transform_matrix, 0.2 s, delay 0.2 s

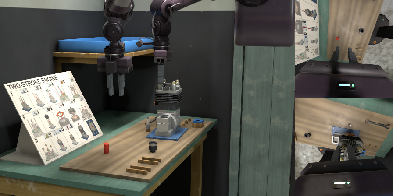R 469 -201 239, 0 0 -100, 28 -96 0, 21. L 521 118 234, 1 -11 -99, -100 -5 0, 26. Base. Camera -92 1473 475, 34 -92 -17, -94 -35 0
right matrix: 0.961 0.278 -0.003 0.469 0.278 -0.961 0.004 -0.201 -0.002 -0.005 -1.000 0.239; gripper: 0.021
left matrix: 0.054 -0.999 0.006 0.521 -0.993 -0.055 -0.109 0.118 0.109 0.000 -0.994 0.234; gripper: 0.026
base: 0.000 0.000 0.000

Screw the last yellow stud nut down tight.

right matrix: 0.734 0.679 0.000 0.470 0.679 -0.734 0.007 -0.201 0.005 -0.005 -1.000 0.239
left matrix: 0.054 -0.999 0.005 0.522 -0.992 -0.055 -0.110 0.118 0.110 0.001 -0.994 0.233
